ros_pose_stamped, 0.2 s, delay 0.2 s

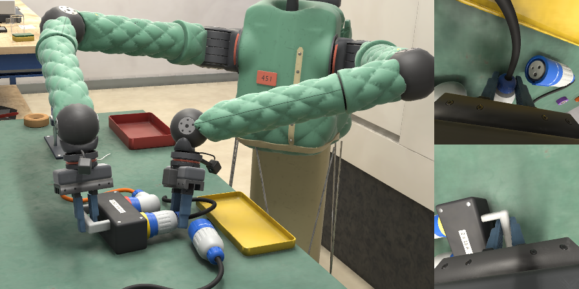R 980 -222 51, 18 18 -97, 73 -68 1, 16. L 854 -69 29, 40 5 -91, 65 69 32, 32. Camera 2065 370 651, -91 -27 -32, -30 95 4
right_pose: {position: {x: 0.9803, y: -0.2217, z: 0.0508}, orientation: {x: -0.909, y: -0.397, z: -0.119, w: 0.049}}
right_gripper: {position: 0.0159}
left_pose: {position: {x: 0.8543, y: -0.0686, z: 0.0290}, orientation: {x: 0.381, y: 0.901, z: 0.102, w: 0.181}}
left_gripper: {position: 0.0324}

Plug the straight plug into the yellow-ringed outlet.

right_pose: {position: {x: 0.9793, y: -0.2195, z: 0.0496}, orientation: {x: -0.907, y: -0.400, z: -0.117, w: 0.055}}
right_gripper: {position: 0.0002}
left_pose: {position: {x: 0.8538, y: -0.0693, z: 0.0290}, orientation: {x: 0.379, y: 0.901, z: 0.098, w: 0.189}}
left_gripper: {position: 0.0223}
